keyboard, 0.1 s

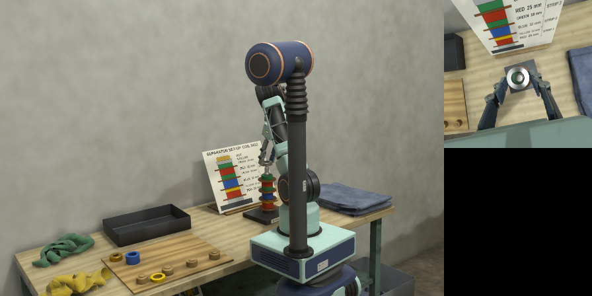R 179 535 2112, -22 93 29, 79 0 62, 56. Base. Camera 1674, -1 22 98, 100 5 0

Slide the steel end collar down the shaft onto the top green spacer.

> f6 x10
